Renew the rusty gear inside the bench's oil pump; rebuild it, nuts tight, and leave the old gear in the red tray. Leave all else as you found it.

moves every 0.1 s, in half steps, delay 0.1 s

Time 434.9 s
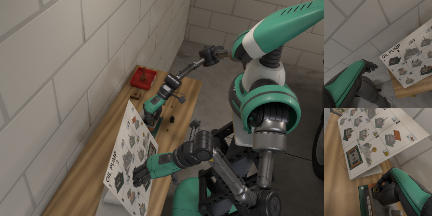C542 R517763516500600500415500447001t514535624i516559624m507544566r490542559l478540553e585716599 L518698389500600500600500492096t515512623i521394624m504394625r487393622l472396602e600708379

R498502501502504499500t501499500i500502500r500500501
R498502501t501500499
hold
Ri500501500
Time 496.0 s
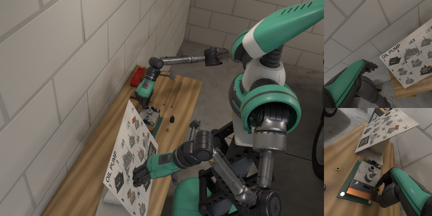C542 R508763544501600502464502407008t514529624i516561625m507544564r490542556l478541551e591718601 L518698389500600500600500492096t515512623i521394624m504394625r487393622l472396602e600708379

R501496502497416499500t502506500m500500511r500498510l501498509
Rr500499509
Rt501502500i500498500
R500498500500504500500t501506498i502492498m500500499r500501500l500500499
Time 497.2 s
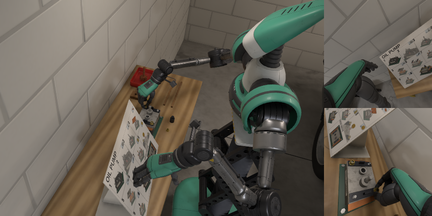C542 R508763544501600501411501454000t511535623i516558624m507544568r490541560l479540555e598720602 L518698389500600500600500492096t515512623i521394624m504394625r487393622l472396602e600708379

R498504501501624502500t508515495m500501498r500501498
R498504501501626502500i501489496l500500499
R502504499501596502500t507507499i500495499
R502500492500550500500t501497501i500501500m500499501r500499501l500500501
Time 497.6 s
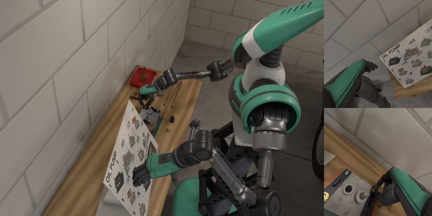C542 R507763545500600500407500536000t506539622i517555624m507545565r490542558l478541553e598731588 L518698389500600500600500492096t515512623i521394624m504394625r487393622l472396602e600708379

Rt501494502i500503501l500500501
R500502493t501493501i500503500
R501502497502500499500t502494501i500503500
hold
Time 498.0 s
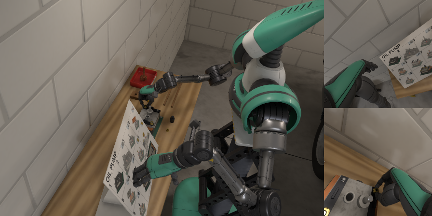C542 R508762544500600500412500547000t507536622i516558624m507544566r490541559l478541554e596734582 L518698389500600500600500492096t515512623i521394624m504394625r487393622l472396602e600708379

Rt501495501i500501500
Rt501495501i500499500
Rt501494501i500499500
hold
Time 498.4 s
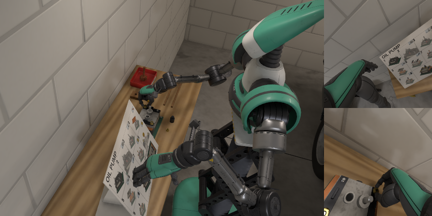C542 R507763544500600501412500547002t507535622i516559624m507544567r490541559l478541554e596734582 L518698389500600500600500492096t515512623i521394624m504394625r487393622l472396602e600708379

R502504499500466500500t502493502
R503504498500418500500t502493502
R504504499502386499500
R506504501500376500500t500494501
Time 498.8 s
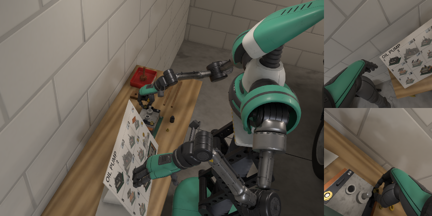C542 R507762543500600501401500513004t510533623i516559624m507544567r490541559l478541554e598731588 L518698389500600500600500492096t515512623i521394624m504394625r487393622l472396602e600708379

R505504504499376498500t499494501m500500501r500500501
R502504506497380499500i500501500
R499502506498382501500t498497500
R499500503498382501500t499502499
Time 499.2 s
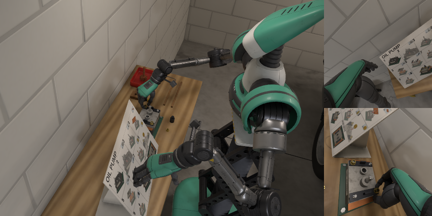C542 R508763544501600502424502435010t510527624i516560624m507543567r490541560l478541554e597720602 L518698389500600500600500492096t515512623i521394624m504394625r487393622l472396602e600708379

R499500503497380499500t499504499
R499498503497376499500i500499500
R500496500497400499500t506505501i499504501m499500507r500499506l501498506
R500496500497448499500
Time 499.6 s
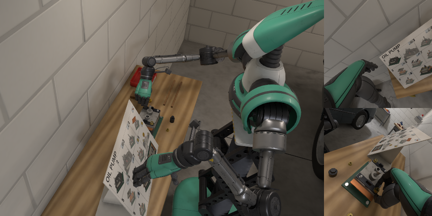C542 R508763544500600501498501400007t509530623i516561625m507543568r490541560l478541554e584715598 L518698389500600500600500492096t515512623i521394624m504394625r487393622l472396602e600708379

Rt505504501
Rt502501500i499499500l500500501
R502498499500528500500t502506498i501492498m500500499r500501499l500500499
R499500498502572499500t502513495i502485495m500500497r500500497l500500497
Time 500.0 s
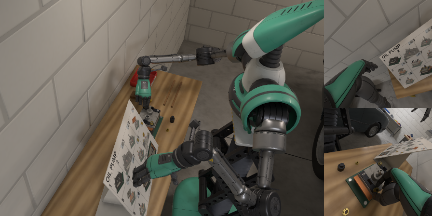C542 R508763545501600501510500400006t514533624i515564625m506543574r490540566l479539560e579714595 L518698389500600500600500492096t515512623i521394624m504394625r487393622l472396602e600708379

R500502500502606499500t502519493i503482493
R502500499501616502500i502485495m500500497r500500497l501500497
R501500497499616503500m500500497r500500497l501501497e571532513
R499500498498618501500m500500497e558548486
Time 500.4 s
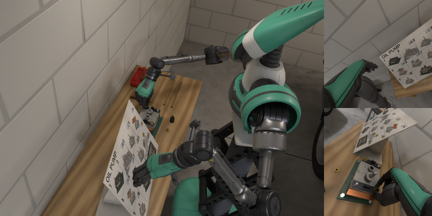C542 R508763544501600502442502418000t515537623i516557623m506543571r491540563l479539556e591716603 L518698389500600500600500492096t515512623i521394624m504394625r487393622l472396602e600708379

R497502499500620500500m500500497r500500497l500500498
R496504501502622499500i502487495m500500497r500500497l500500498
R495504503503624501500m500500497l500500498
R496504505500626500500m500500497r499501498l500501498
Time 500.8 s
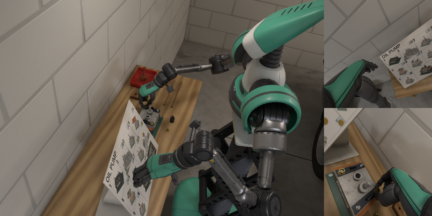C542 R508763543501600501401501488000t506536622i517556624m506544567r491540559l479539553e600726597 L518698389500600500600500492096t515512623i521394624m504394625r487393622l472396602e600708379

R498502501500608500500t507509498i500494497m500500499r500500499l500500499
R501502497502564499500t500499500i500501500m500500501r500500501l500500501
Rt498496501i500502501m500500502
R502504499t499495501i500502501
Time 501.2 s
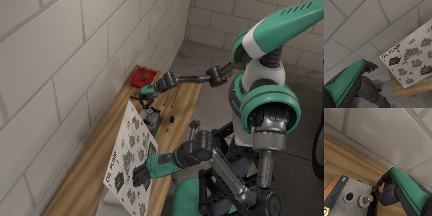C542 R508763544499600500412499547000t507538622i517556623m506544566r490540558l479540553e597735582 L518698389500600500600500492096t515512623i521394624m504394625r487393622l472396602e600708379

R503504501501482497500t499495501i500503501
R503504501501438497500t500495501m500500501
R503504501502398499500t500495501i500502500
R504504502500378500500t500495501
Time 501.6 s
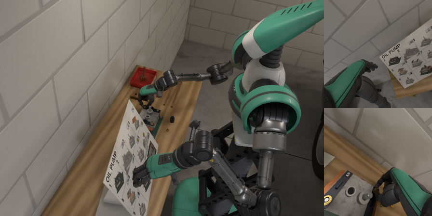C542 R508763544501600501402500522001t507535622i517559625m506544567r490540559l479540553e598733585 L518698389500600500600500492096t515512623i521394624m504394625r487393622l472396602e600708379

R502504503500376500500t499495500
R501502504497380499500r500500501l500500501
R499500503497382499500t500498500i500498499m500500501
R501498502497382499500i500497499
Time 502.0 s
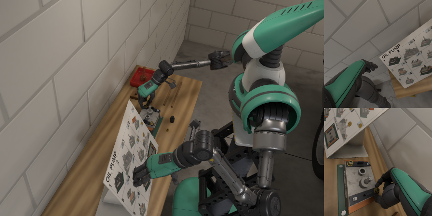C542 R508763544501600502419502442007t507530623i517561625m506544568r490540560l479540554e598722600 L518698389500600500600500492096t515512623i521394624m504394625r487393622l472396602e600708379

R501498502497382499500t501501500
R499496503497380499500
R498496501496388501500t508502502i498504501m500500506r500500506l500499505
R500496500497428499500t507503502i498505501
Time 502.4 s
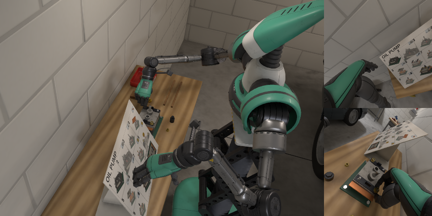C542 R508763544501600502488502401006t508531623i517560624m506544569r490540560l479540555e586717599 L518698389500600500600500492096t515512623i521394624m504394625r487393622l472396602e600708379

Rt506503501
Rt502502500i500499500
R502498499500512500500t502507498i501492498m500500499r500500499l500500499
R500500500500552500500t502513496i502485496m500500497r500500497l500500498
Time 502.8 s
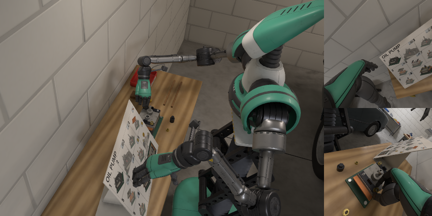C542 R508763544501600501509501400006t514533625i515564625m506543574r491540566l479539559e580715595 L518698389500600500600500492096t515512623i521394624m504394625r487393622l472396602e600708379

R500502500500594500500t502519493i503482494l501500497
R500500500500614500500t501515495i502488496m500500497r500500497
R502500499500618500500t502516494i503486495m500500497r500500497l501501497e571516528
R501502497501616502500t502513495i502488495m500500497
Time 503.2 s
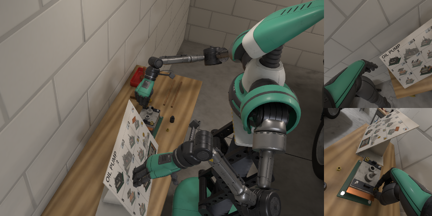C542 R508763544501600501448502415000t514539623i516556624m506544571r491540562l480539556e590717601 L518698389500600500600500492096t515512623i521394624m504394625r487393622l472396602e600708379

R501504497501616502500t503515494i502486494m500500497r499500497l500500498
R501504497500618500500m500500497r499500497l500500498
R499504498500622500500e508564432
R497504499500624500500i502486495m500500497r500501498l500501498
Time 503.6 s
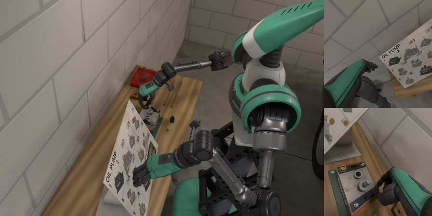C542 R508763544501600500402501480000t508538623i517556624m506544567r490540559l479539553e599723600 L518698389500600500600500492096t515512623i521394624m504394625r487393622l472396602e600708379

R499504498502620499500t508513496i502489496
R502504499502582499500t505505499i500497499m500500499r500501500l501500500
R503504493502536499500t502497501i499502500m500500502r500499501l500499501
R503502493502508499500t501495502i499504501r500499501
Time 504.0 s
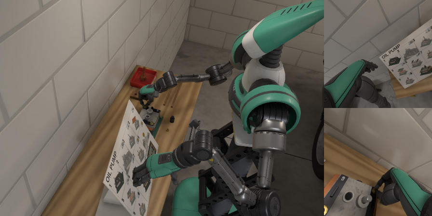C542 R507763545500600500411500546000t506541621i517554623m506544565r490541558l479540552e597734583 L518698389500600500600500492096t515512623i521394624m504394625r487393622l472396602e600708379

Rt502495501i500504500
Rt502495501
Ri500502500
Rt502496501
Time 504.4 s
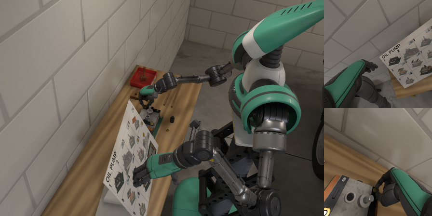C542 R508763544500600501412499547000t506537622i517559623m506544567r490540559l479539553e596734582 L518698389500600500600500492096t515512623i521394624m504394625r487393622l472396602e600708379

Rt502496501i500499501
Ri500498500
Rt502496501
Rt502496501
hold
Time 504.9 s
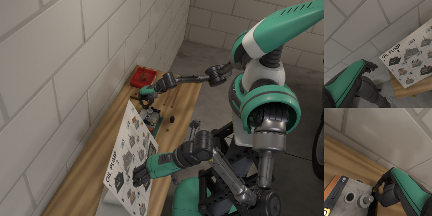C542 R508763544500600501412500547000t507536622i516558624m506544567r490540559l479539553e596734582 L518698389500600500600500492096t515512623i521394624m504394625r487393622l472396602e600708379

R502504499500482500500t501496501
R503504501502444499500
R504504502501410497500i500498499
R504504502499394498500t500497501i500499500e520448585
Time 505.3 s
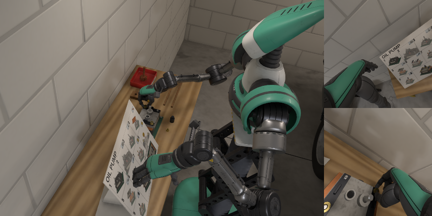C542 R507763544500600501405500532001t509534622i516558624m506544567r490540559l479539553e597733586 L518698389500600500600500492096t515512623i521394624m504394625r487393622l472396602e600708379

R504504502498392501500t500497501m500500501r500500501l500500501
R504502502498394501500t499497501
R502502503500394500500
R499502506500394500500
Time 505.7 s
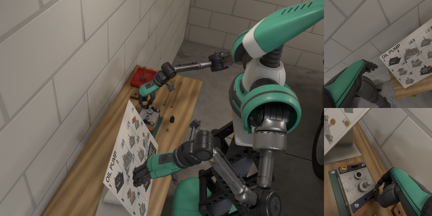C542 R508763543501600501408501461003t510533623i516558624m506544567r490540559l479539554e599722600 L518698389500600500600500492096t515512623i521394624m504394625r487393622l472396602e600708380

R498500504497394499500t499501500
R499500503497392499500i500501500
R501500502497392499500
R499496503498394501500
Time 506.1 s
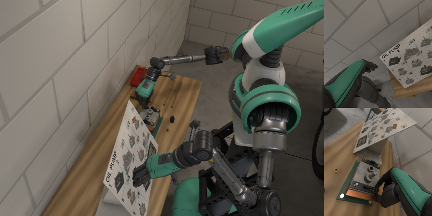C542 R508763544501600502459502409004t508532624i516558624m506544568r490540560l479539554e590716602 L518698389500600500600500492096t515512623i521394624m504394625r487393622l472396602e600708380

R500496500497412499500t507504501i499505501m500500507r500500506l500500506
R500496500500452500500t507505499i499500500m500500506l500500505
R500498500500486500500t507512497i501492498m500500502r500501502l500500502
Rt505519493i503483494m500500497r500500497l501501497
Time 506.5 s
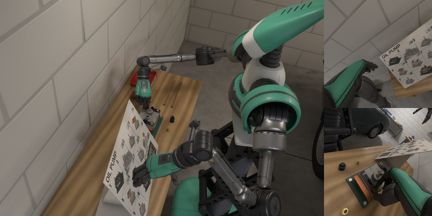C542 R508763544501600501516501401004t512533624i516562625m506543573r490540564l479539558e578714594 L518698389500600500600500492096t515512623i521394624m504394625r487393622l472396602e600708380

R502500499500524500500r500500497l501501497
R502500499502568499500t503518494i502485495m500500497r500500497l501501498
R502500499502602499500m500500497r500500497l500500498
R502502499500616500500m500500497l500500498
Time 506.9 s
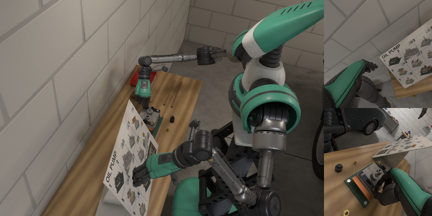C542 R508763544501600501496501400000t514538623i517556623m507544570r490540561l479540556e582715597 L518698389500600500600500492096t515512623i521394624m504394625r487393622l472396602e600708380

R502502499498618501500t503516494i502487495m500500497r500501497l500500498e576528525
R502504499498620501500m500500497l500501498e567544497
R501504497500620500500
R501504497503622501500i503486494m500500497r500501498l500501498
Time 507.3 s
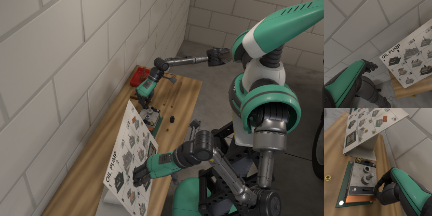C542 R508763544501600501425501434000t513539623i516556624m507544566r490541558l479540553e597720602 L518698389500600500600500492096t515512623i521394624m504394625r487393622l472396602e600708379

R499506498503624501500
R499506498500626500500
R499506498500612500500t503511497i501490497m500501500
R501504497501568502500t501502500i499498500m500500501r500500501
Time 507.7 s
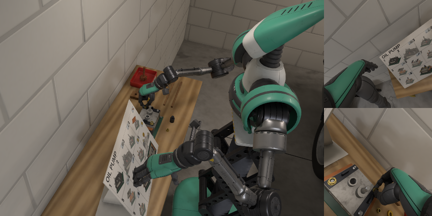C542 R508763544501600501401501513000t512539623i518556624m507544563r490542556l479541551e599731590 L518697389500600500600500492096t515512623i521394624m504394625r487393622l472396602e600708379

R499504498502526499500t501498500i499502500l500500501
R500506500502506499500t502497500i499503500
R501506502500490500500t502496500i499504500m500500501r500499501
R501504502500454500500t501496500i499504500
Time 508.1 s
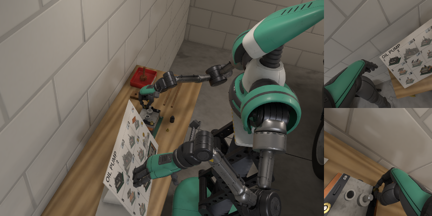C542 R508762544500600501409500542000t512537623i517557624m507544564r490542557l479541552e597734582 L518698389500600500600500492096t515512623i521394624m504394625r487393622l472396602e600708379

R501506502500418500500t501496500i500502500m500500501l500499501
R501504502500400500500t501496501m500499502r500500501l500499502
R501504502500396500500t501497501i500501501m500499504r500500503l500499503
R501502502498398501500t501497501m500500505r500500504l501499503
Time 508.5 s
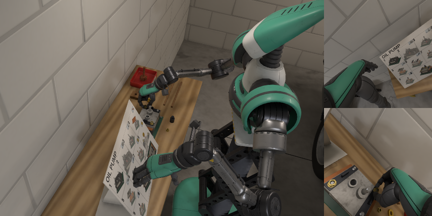C542 R508763544501600501400501496003t513534623i516561624m507544565r490541558l478540553e600729593 L518698389500600500600500492096t515512623i521394624m504394625r487393622l472396602e600708379

R499502503498410501500t501500501i498504501m499501508r500499507l501499505
R499502503498446501500t501502501i499503500
Rl500500503
R500502500498498501500t500499500i500498500m500500501
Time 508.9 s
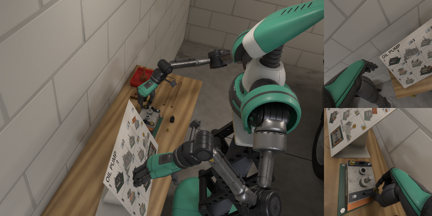C542 R508763544501600502419502442006t515533624i515564625m506544573r491540565l479539558e598721602 L518698389500600500600500492096t515512623i521394624m504394625r487393622l472396602e600708379

R500500500498514501500t501507498i501490498m500500498r500501499l500500499
R500502500500550500500t501514495i502483495m500500497r500500497l500500497
R499502498500574500500t502516495i503484495l500500498
R501502497500556500500t503509497i502491497m500499499r500500499
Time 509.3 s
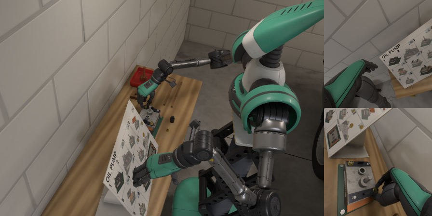C542 R508763544501600501412501453003t513534624i516561625m506544573r491540565l479539558e599722601 L518698389500600500600500492096t515512623i521394624m504394625r487393622l472396602e600708379

R502502496t505499500i500499499m500499501r500500502l500500502
R506504494500504500500t504492502i499506501m500499502r499500503
Rt503491502i498508502m500500502l500500502
Rt502493502
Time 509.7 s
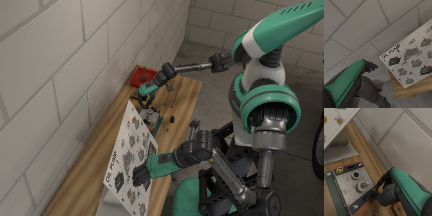C542 R508763544500600501403500476001t514535623i516559624m506543573r490540565l479539559e600725598 L518698389500600500600500492096t515512623i521394624m504394625r487393622l472396602e600708379

R500504500t501495501
hold
Rt500499500
R498506501500502500500t500501500
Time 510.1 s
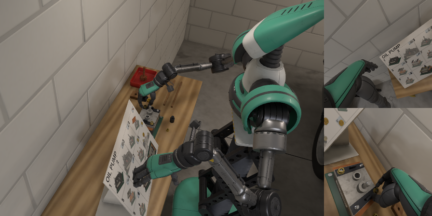C542 R508762544500600501403500476010t515529624i515564626m506544574r490540566l479539559e600725598 L518698389500600500600500492096t515512623i521394624m504394625r487393622l472396602e600708379

R498508501500504500500t500501500
R498508501500506500500t500504500i501495500
R498508501t500505500
Ri501494500
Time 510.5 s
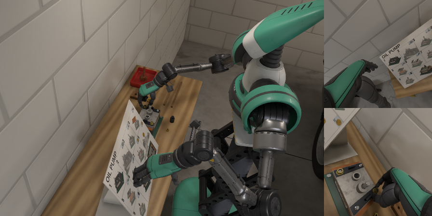C542 R508762544500600501402501479007t515530624i516562626m506544574r490540566l479539559e600726598 L518698389500600500600500492096t515512623i521394624m504394625r487393622l472396602e600708379

R498510501500502500500t500504500i500497500
R499510503500514500500t501504499i501494498m500500499
R498508501500546500500t501512496i502486495m500500497r500501497l500500498
R500508500502578499500t502518493i503480491r501500497
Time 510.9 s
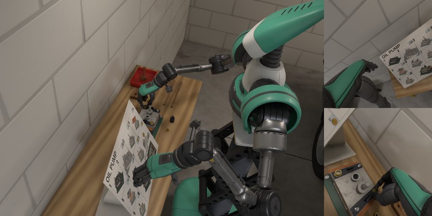C542 R508762544500600501401500486002t515534624i516559626m506544574r490540566l479539559e600726597 L518698389500600500600500492096t515512623i521394624m504394625r487393622l472396602e600708379

R499508498502594499500t502518494i503480492m500500497l501500497
R500500500500502500500m500500497r500500497
Rt502516494i503486494m500500497l501501498
R500500500t502515494i503484493m500500497r500500497l500500498
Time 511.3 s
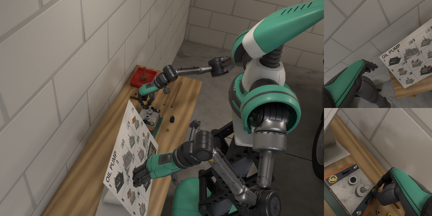C542 R508762544501600501400501497000t515537623i516554624m506544570r490540562l479539556e600728594 L518698389500600500600500492096t515512623i521394624m504394625r487393622l472396602e600708379

Rm500500497r500500497l500500498
hold
Ri503485494m500500497r500501497l500501498
Rt501514495m500500497l500501498
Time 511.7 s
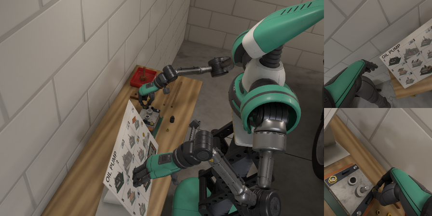C542 R507763544501600501400501497000t515537623i517554624m506544567r490540559l479540554e600728594 L518698389500600500600500492096t515512623i521394624m504394625r487393622l472396602e600708379

hold
Rt501513495i501487494m500501498r500501499l500501498
Rt502512496i501487495m500501498
R500500500500492500500t502508498i501491497m500501499
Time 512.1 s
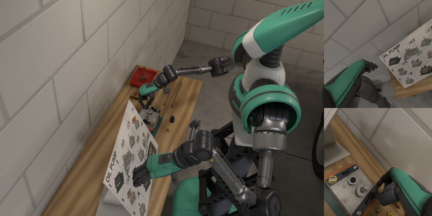C542 R507762544501600501400501497000t514537623i517554624m506545564r490542557l479541552e600728594 L518698389500600500600500492096t515512623i521394624m504394625r487393622l472396602e600708379

R500500500500468500500t501502499i501498499m500499501l500500501
R502500499500442500500t500499500i501501500r500499501l500499501
R503498498500426500500t500499500i500502500
R503498498500426500500t500499500
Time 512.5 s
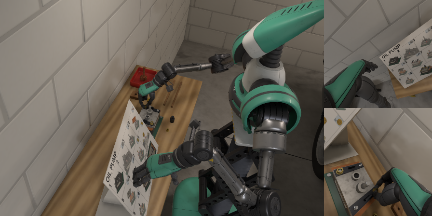C542 R508762544501600501405501470000t515536623i518556625m506544564r490541557l479541552e600725598 L518698389500600500600500492096t515512623i521394624m504394625r487393622l472396602e600708379

R500498500498444501500t500497500i500502500
R498496501498466501500t500496500i500503500
R500498500
R501500502500496500500
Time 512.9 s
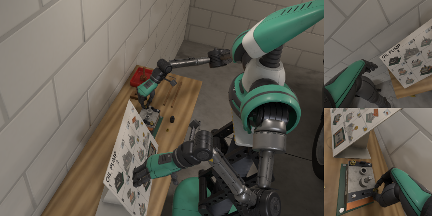C542 R508762544500600501421501439003t515533623i518558625m506544564r490541558l479540552e597720602 L518698389500600500600500492096t515512623i521394624m504394625r487393622l472396602e600708379

hold
Rt500501500i500501500l500500501
R500500500500492500500
R500500500500468500500
R501500502500440500500
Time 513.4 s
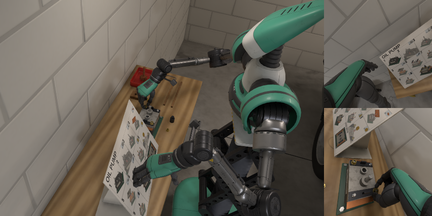C542 R508762544500600501422501437005t515532623i518560625m506544564r490541558l479540553e597720602 L518698389500600500600500492096t515512623i521394624m504394625r487393622l472396602e600708379

R499502503499418498500
R498502501499414498500t500501501i498499501m500500510r500499508l500499507
R499500498498442501500t500502501i497502500
R500498500t500503501i498502500
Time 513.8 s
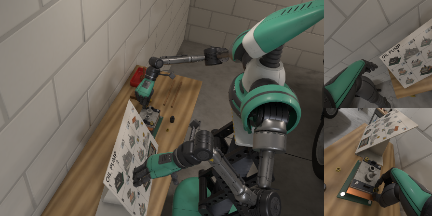C542 R508763544501600501462501408004t515533624i517560625m506543566r490540559l479540554e590717601 L518698389500600500600500492096t515512623i521394624m504394625r487393622l472396602e600708379

R503498501500498500500t500504499i500495499l500500501
R501498502500510500500t501511496i502487496m500500498r500501498l501500498
R500500500502542499500t502517493i503480493m500500497r500500497
R499500498502576499500t502518493i503481492m500500497l501500497
